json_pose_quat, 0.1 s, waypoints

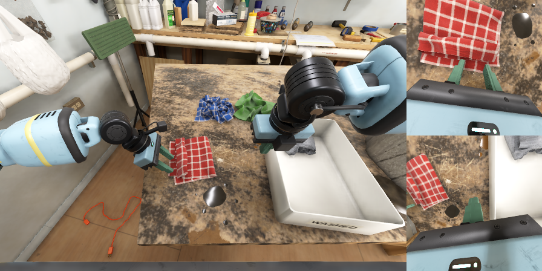R 442 -166 154, 21 0 -98, 1 -100 0, 0. L 474 116 32, 4 -50 -86, -100 -8 0, 44. Base. Head 0 47. Camera 184 0 482, 68 0 -73, 0 -100 0
{"right": {"position": [0.442, -0.166, 0.154], "rotation": [0.000, 0.994, 0.004, 0.105], "gripper": 0.000}, "left": {"position": [0.474, 0.116, 0.032], "rotation": [0.179, 0.710, -0.653, 0.192], "gripper": 0.044}, "base": [0.000, 0.000, 0.000], "head": [0.000, 0.821]}

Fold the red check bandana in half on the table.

{"right": {"gripper": 0.002}, "left": {"position": [0.474, 0.116, 0.026], "rotation": [0.177, 0.708, -0.657, 0.188]}, "head": [0.000, 0.823]}
